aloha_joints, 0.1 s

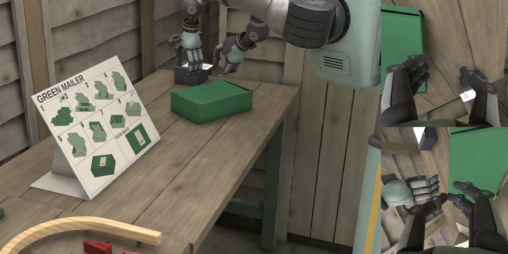R joints 114 -2 -120 112 -74 -35 27, 580 13 185, 77 -1 -64, -64 1 -77, 0, tips 0 -2 141, 23 25 146, 0 11 142, -23 25 147. L joints 99 -11 -128 33 -66 31 -46, 731 19 143, 17 -2 -98, 98 -12 17, 64, tips 0 42 145, 23 -40 147, 0 -40 147, -23 -40 147. Torso joints 725. Base. Camera -632 1334 702, 66 -65 -39, -70 -71 1
[1.733, -0.190, -2.226, 0.577, -1.145, 0.537, -0.796, 0.51, 0.000, 0.042, 0.145, 0.023, -0.040, 0.147, 0.000, -0.040, 0.147, -0.023, -0.040, 0.147, 1.988, -0.036, -2.097, 1.950, -1.286, -0.607, 0.463, 0.00, 0.000, -0.002, 0.141, 0.023, 0.025, 0.146, 0.000, 0.011, 0.142, -0.023, 0.025, 0.147, 0.725, 0.000, 0.000, 0.000]

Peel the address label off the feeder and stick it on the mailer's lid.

[1.733, -0.190, -2.225, 0.578, -1.145, 0.536, -0.796, 0.51, 0.000, 0.042, 0.145, 0.023, -0.040, 0.147, 0.000, -0.040, 0.147, -0.023, -0.041, 0.147, 1.986, -0.023, -2.101, 1.952, -1.271, -0.615, 0.441, 0.04, 0.000, -0.016, 0.145, 0.023, 0.018, 0.147, 0.000, 0.018, 0.147, -0.023, 0.018, 0.147, 0.725, 0.000, 0.000, 0.000]
